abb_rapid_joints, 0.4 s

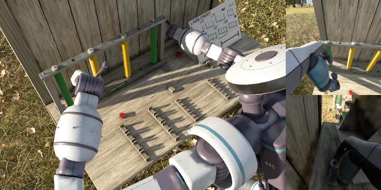R joints 86 21 -48 39 7 -86 129, 971 -460 10, 36 -12 -93, -32 -95 0, 16, tips 24 32 134, 26 82 135, 9 54 93. L joints 108 86 -63 127 73 -67 79, 641 362 434, 20 -42 -88, -91 -42 0, 22, tips 24 -28 134, 25 -87 135, 9 -54 93. Torso joints 424. Base. Camera -106 581 1326, 51 -32 -80, -57 -82 -4
T_ROB_R: MoveAbsJ [86.4,20.9,-47.8,38.6,6.9,-85.5,129.2], vmax, fine, tool0;
T_ROB_R: g_MoveTo 15.8;
T_ROB_R: Set_thumb [23.9,31.7,133.6];
T_ROB_R: Set_index [25.7,81.8,135.2];
T_ROB_R: Set_middle [8.7,54.1,92.6];
T_ROB_L: MoveAbsJ [108.3,85.6,-63.1,127.0,73.2,-67.0,79.0], vmax, fine, tool0;
T_ROB_L: g_MoveTo 22.0;
T_ROB_L: Set_thumb [23.9,-28.4,133.5];
T_ROB_L: Set_index [25.1,-87.2,135.3];
T_ROB_L: Set_middle [8.9,-54.3,92.7];
Set_torso [423.7];
Set_base [0.0,0.0,0.0];

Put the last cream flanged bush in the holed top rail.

T_ROB_R: MoveAbsJ [86.4,21.2,-47.6,39.5,6.9,-86.3,128.9], vmax, fine, tool0;
T_ROB_R: g_MoveTo 0.0;
T_ROB_R: Set_thumb [24.5,40.0,130.6];
T_ROB_R: Set_index [27.0,72.5,132.1];
T_ROB_R: Set_middle [8.7,54.2,85.5];
T_ROB_L: Set_thumb [23.9,-28.1,133.5];
T_ROB_L: Set_index [25.3,-87.7,135.5];
T_ROB_L: Set_middle [8.9,-54.3,92.8];
